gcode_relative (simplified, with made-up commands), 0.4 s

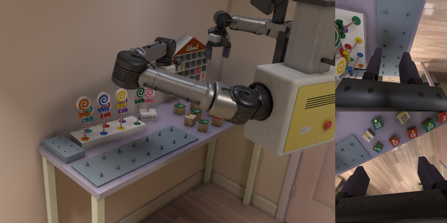R 544 -59 348, 0 0 -100, 0 -100 0, 94. L 448 293 262, 1 -1 -100, -98 -19 -1, 36. Base. Camera -728 986 764, 78 -48 -41, -50 -86 7

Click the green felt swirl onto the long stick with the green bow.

T2 G91 G1 X47.6 Y10.3 Z10.1 A1.2 B0.0 C0.0 S31.0
